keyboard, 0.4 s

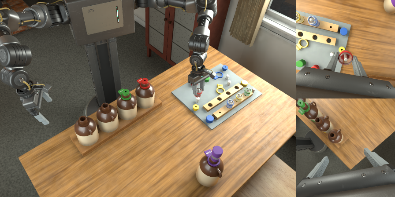R -419 844 658, 25 97 4, 14 0 -99, 110. L 277 1039 947, 13 98 -17, -80 0 -60, 42. Base. Camera 1234, 0 76 65, 100 0 0

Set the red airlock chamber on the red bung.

L> a99 r44 w18 x7
